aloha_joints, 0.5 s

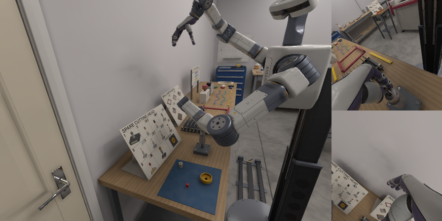R joints 122 12 -77 74 -98 100 -119, 564 -1 648, 0 0 -100, 100 0 0, 96, tips 15 -12 123, 21 106 124, 4 106 125, -13 107 122, -28 104 102. L joints 48 29 -62 90 93 -88 -65, 426 67 143, -16 8 -98, 50 87 -1, 0, tips 12 -61 116, 23 -56 127, 6 -62 128, -10 -43 56, -22 -42 51. Torso joints 900. Camera 292 946 630, 37 -85 -37, -93 -37 -5
[0.846, 0.506, -1.083, 1.566, 1.620, -1.538, -1.141, 0.00, 0.012, -0.061, 0.116, 0.023, -0.056, 0.127, 0.006, -0.062, 0.128, -0.010, -0.043, 0.056, -0.022, -0.042, 0.051, 2.122, 0.211, -1.342, 1.294, -1.719, 1.745, -2.083, 1.00, 0.015, -0.012, 0.123, 0.021, 0.106, 0.124, 0.004, 0.106, 0.125, -0.013, 0.107, 0.122, -0.028, 0.104, 0.102, 0.900]

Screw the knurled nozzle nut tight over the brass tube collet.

[1.007, 0.358, -1.288, 1.399, 1.659, -1.805, -1.655, 0.00, 0.018, -0.073, 0.108, 0.019, -0.035, 0.117, 0.005, -0.038, 0.115, -0.011, -0.042, 0.056, -0.022, -0.042, 0.051, 2.119, 0.202, -1.345, 1.284, -1.722, 1.741, -2.085, 1.00, 0.015, -0.012, 0.123, 0.021, 0.106, 0.124, 0.004, 0.106, 0.125, -0.013, 0.107, 0.122, -0.028, 0.104, 0.102, 0.901]
